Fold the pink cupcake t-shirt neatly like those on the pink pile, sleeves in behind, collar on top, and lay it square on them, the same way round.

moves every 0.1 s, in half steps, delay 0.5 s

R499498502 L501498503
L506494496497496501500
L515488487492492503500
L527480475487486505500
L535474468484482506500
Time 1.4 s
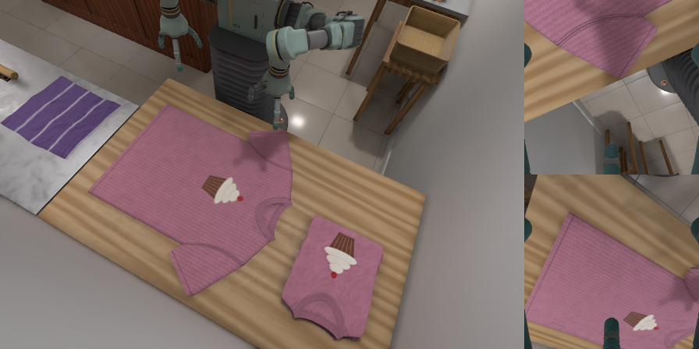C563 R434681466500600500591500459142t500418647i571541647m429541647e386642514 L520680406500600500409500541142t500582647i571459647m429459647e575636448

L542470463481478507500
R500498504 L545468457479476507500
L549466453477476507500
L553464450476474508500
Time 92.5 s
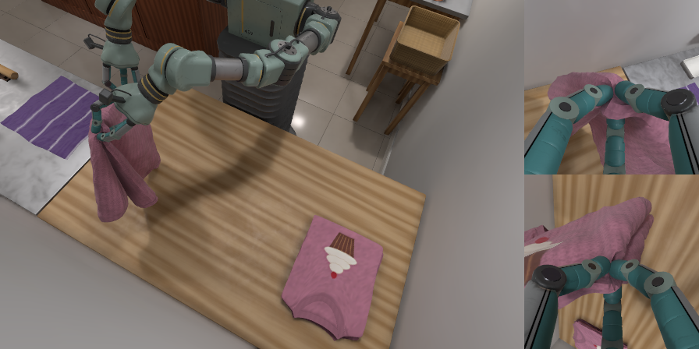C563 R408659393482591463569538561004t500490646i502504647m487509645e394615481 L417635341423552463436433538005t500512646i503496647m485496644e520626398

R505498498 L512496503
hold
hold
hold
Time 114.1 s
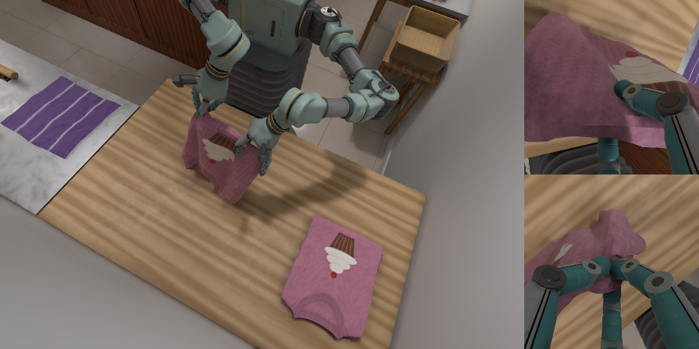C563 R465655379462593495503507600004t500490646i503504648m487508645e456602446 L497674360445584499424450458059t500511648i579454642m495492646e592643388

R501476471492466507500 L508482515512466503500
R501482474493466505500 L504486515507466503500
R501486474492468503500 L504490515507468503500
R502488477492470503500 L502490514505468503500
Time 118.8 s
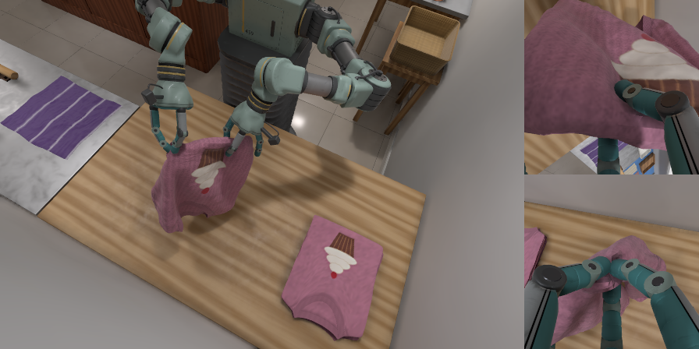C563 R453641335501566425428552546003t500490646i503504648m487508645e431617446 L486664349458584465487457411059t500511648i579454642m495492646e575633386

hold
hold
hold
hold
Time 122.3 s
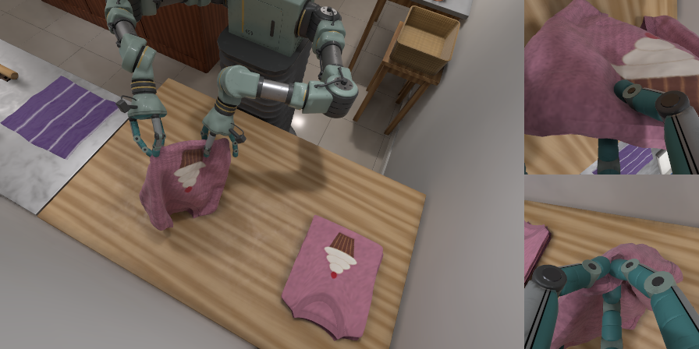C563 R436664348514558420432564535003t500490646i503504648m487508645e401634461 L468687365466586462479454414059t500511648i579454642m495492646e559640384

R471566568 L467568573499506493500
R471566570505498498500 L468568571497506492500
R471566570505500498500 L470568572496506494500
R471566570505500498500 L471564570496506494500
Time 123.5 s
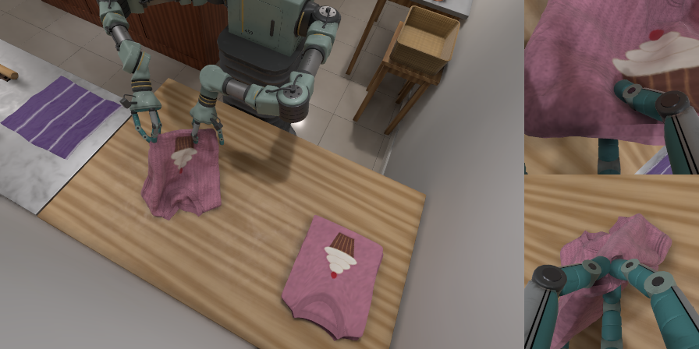C563 R420697381516564425433563539003t500490646i503504648m487508645e381651489 L452720398473588461466453418059t500511648i579454642m494492647e530654390

R465558563505498498500 L483534540499506493500
R465558563 L488530534498506495500
R466558561505500498500 L490526531498506495500
R469558560 L491524527498506495500
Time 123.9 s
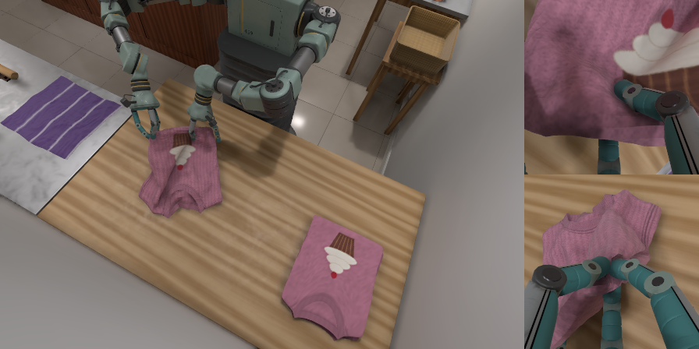C563 R415707390517566426434563541003t500490646i503504648m487508645e379655496 L448728406475588460462453420059t500511648i579454642m494492647e521654394

R471558559505500498500 L490520524498506495500
R474558558 L491518522498506495500
R477554558 L492516521498504495500
R482552556503500499500 L493514519498504495500
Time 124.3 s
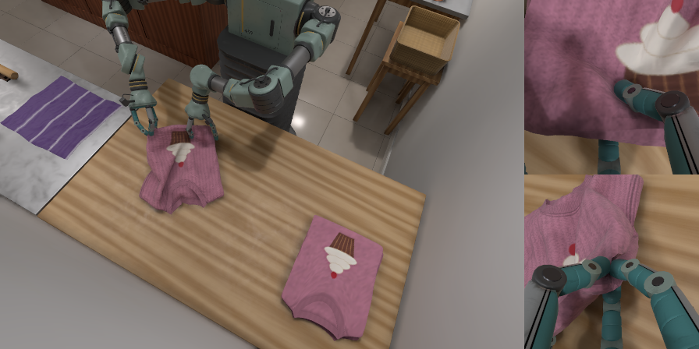C563 R408718401518567428434562542003t500490646i503504648m487508645e376660508 L445735413477589460457454422059t500511648i579454642m494492647e512657399

R486550553504500500500 L495512515498504495500
R489546550505500498500 L497508512497504496500
R491544547 L499506511497504496500
R495540542503500499500 L500504509497504496500
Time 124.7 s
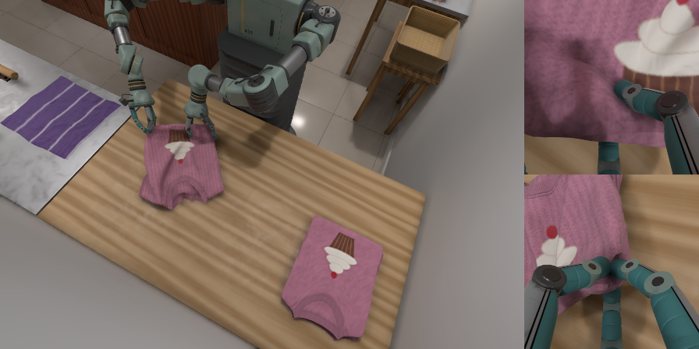C563 R403727409518569430434562543003t500490646i503504648m487508645e376662514 L443738416479589460454455424059t500511648i579454642m494492647e509659401

R497536539503500499500 L499502506
R500530533 L500502504499502497500
R502520523 L501500503499502497500
hold
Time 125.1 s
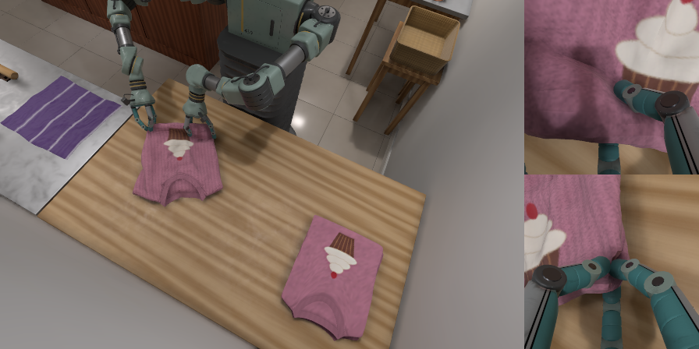C563 R400736418519570431435561545003t500490646i503504648m487508645e375665522 L442741419480589459451455426059t500511648i579454642m494492647e506660404

hold
hold
hold
hold
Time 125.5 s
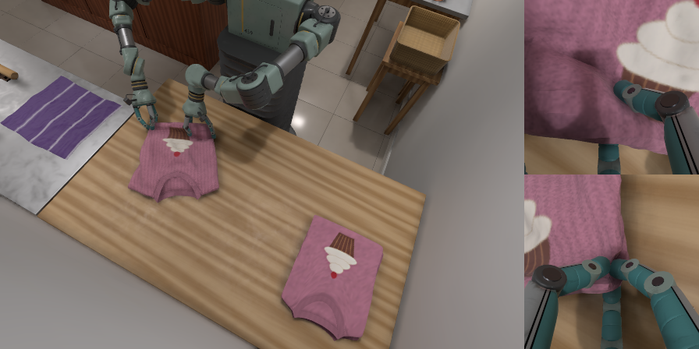C563 R399742424519571432435561545003t500490646i503504648m487508645e376666525 L441742419481589459449456427059t500511648i579454642m494492647e504661405

hold
R507498499 L504496500
R510498498
L505496498
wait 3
Rt500512492i479486482m513492493
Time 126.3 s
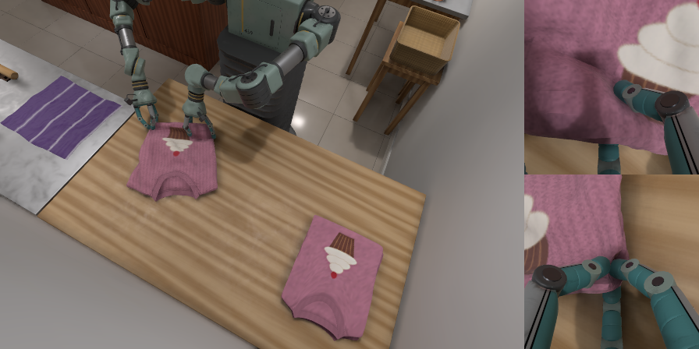C563 R399743424519571432435561545003t500490646i503504648m487508645e376667525 L442742419482589459448456427059t500511648i579454642m494492647e504660405

Rt500492499i507502501m500500502
Rt500490500
Rt500488501i515507506
Rt500485502i515509506
Rt500485502i515509505
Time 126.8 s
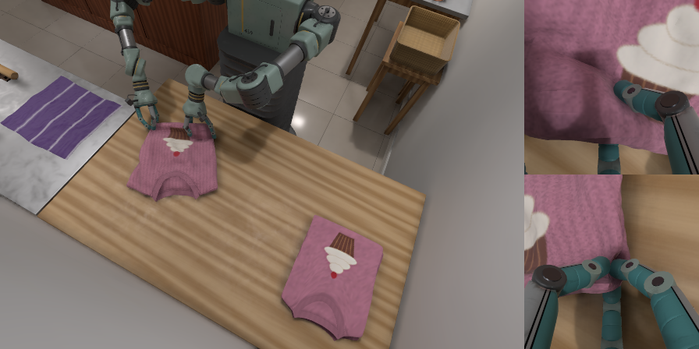C563 R400743424519571432435561545004t500490646i503504648m487508645e376667525 L442741419482589459448456427059t500511648i579454642m494492647e504660405

Rt500485501i515509504
Rt500485500i516509502
Rt500485500i516509502
Rt500487499i516509500
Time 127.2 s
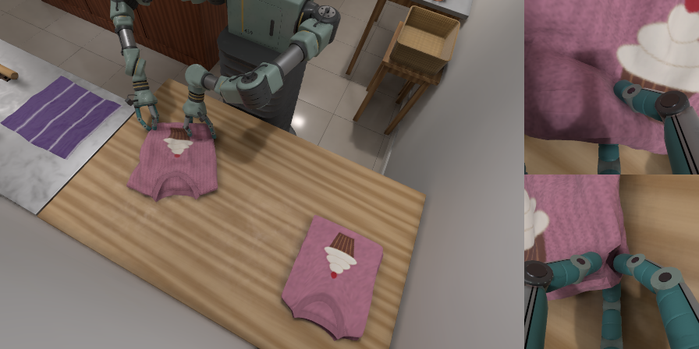C563 R400743424519571432435561545021t500477647i515509652m487508647e376667525 L442741419482589459448456427059t500511648i579454642m494492647e504660405

Ri516509499
Ri516509498
Rt500498500i516509498
Ri516509497
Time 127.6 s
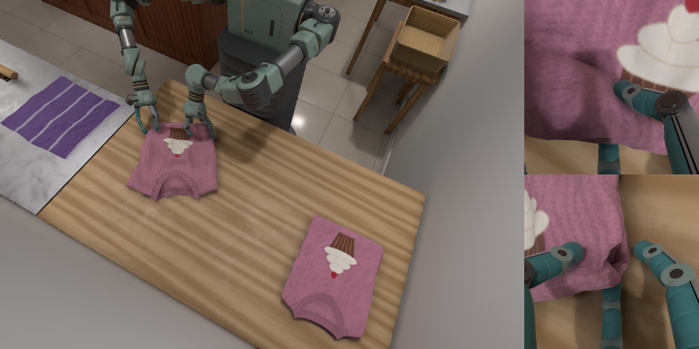C563 R400743424519571432435561545044t500460647i530518655m487508647e376667525 L442741419482589459448456427059t500511648i579454642m494492647e505660405

R507496499i514508496
R510498498i510506496
R515498496i509505496
R518498495i509506496
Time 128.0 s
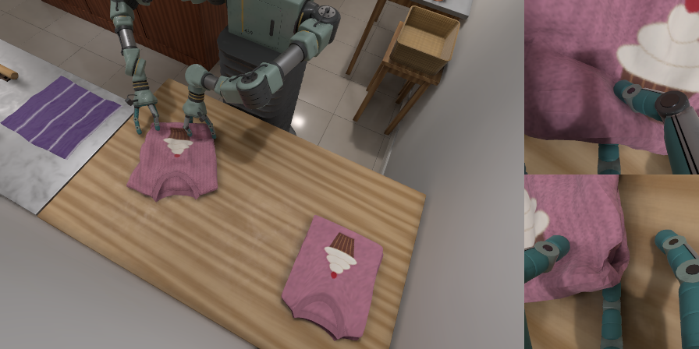C563 R400743424519571432435561545067t500450647i551529654m487508647e376667525 L442741419482589459448456427059t500511648i579454642m494492647e505660405

R520496494i510506495
R520498494i509505495
R520498494i507504495
R519498493i508504495
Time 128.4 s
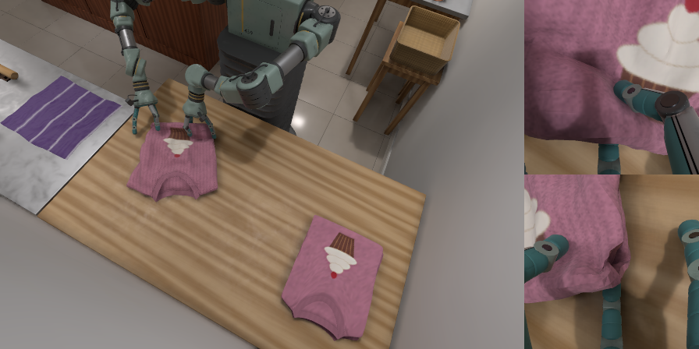C563 R400743424519571432435561545078t500449647i565538650m487508647e376667525 L442741419482589459448456427059t500511648i579454642m494492647e505660405

R519498493i509505494
R519498493i510506493
R520498494i508505493
R520498494
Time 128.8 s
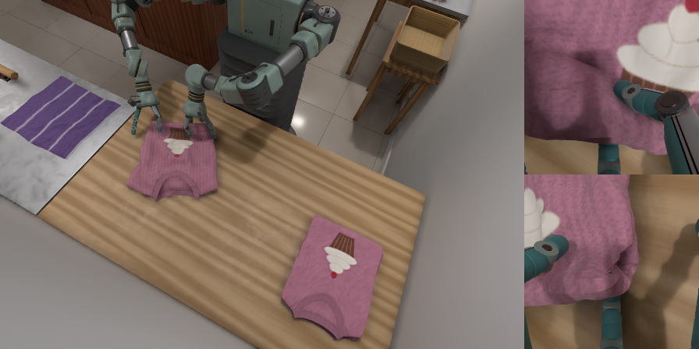C563 R403743423519571432435561546086t500449647i575544645m487508647e376669524 L442741419482589459448456427059t500511648i579454642m494492647e505660405

R518498495i503502497
hold
hold
hold
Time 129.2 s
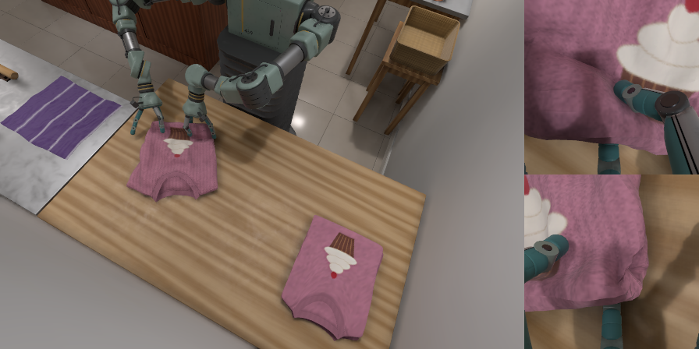C563 R405743421519571432435561545094t500449647i586549638m487508647e376670522 L442741419482589459448456427059t500511648i579454642m494492647e504660405

hold
hold
R509498500
R514498498
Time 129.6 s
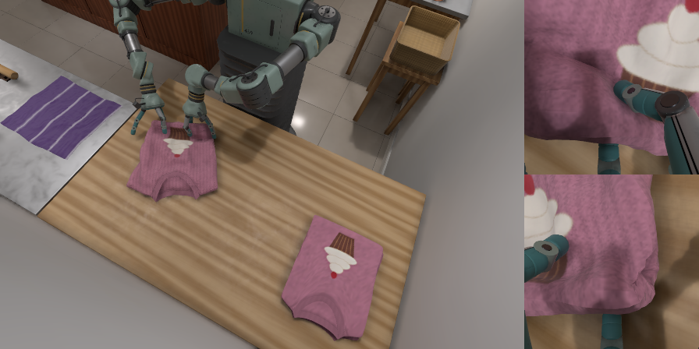C563 R407743421519571432435561545096t500449647i588551635m487508647e377671522 L442741419482589459448456427059t500511648i579454642m494492647e504660405

R520498496e500500487
R521496497e500500487
R521496497e501504489
R521496497e503508490
R521498497
R521498497
R521498497
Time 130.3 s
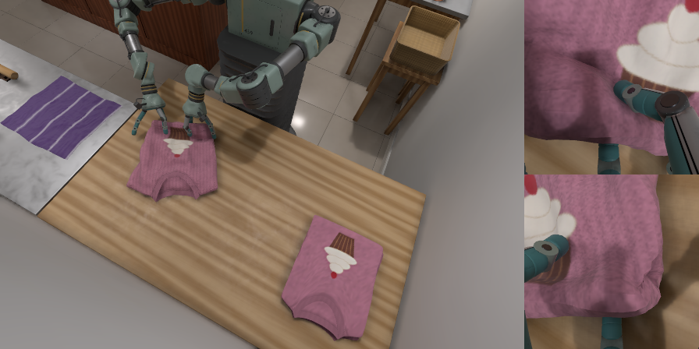C563 R408743420519571432435561545096t500449647i588551635m487508647e377672521 L442741419482589459448456427059t500511648i579454642m494492647e504660405

R521496497
R522496495
R521496497
hold
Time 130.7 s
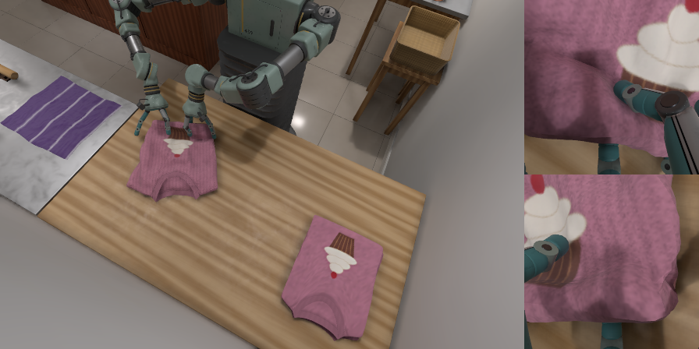C563 R411743420519571432435561545096t500449647i588551635m487508647e377672520 L442741419482589459448456427059t500511648i579454642m494492647e504660405

hold
R504498500
hold
hold
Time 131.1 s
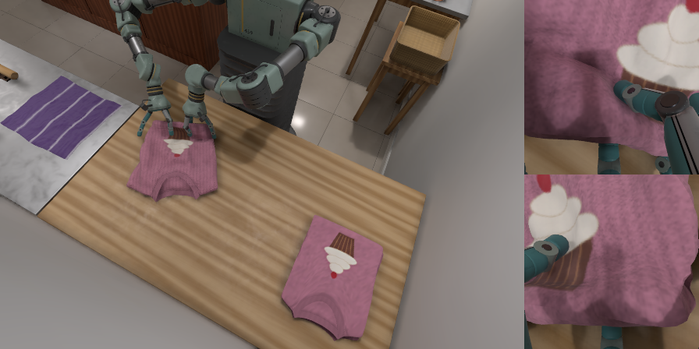C563 R414743419519571432435561545096t500449647i588551635m487508647e377674519 L442741419482589459448456427059t500511648i579454642m494492647e504660405

hold
Rt500517500m508495498
Rt500508504
Rt500508504
Rt500509503
Rt500514500
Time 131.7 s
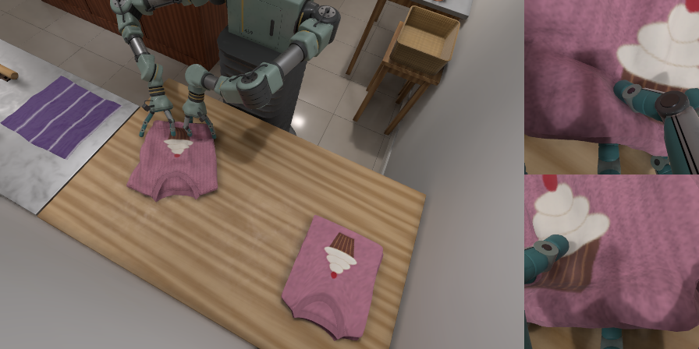C563 R416743419519571432435561545096t500449647i588551635m487508647e378675518 L442741419482589459448456427059t500511648i579454642m494492647e504660405

Rt500516499
Rt500517498
Rt500516497
Rt500516496
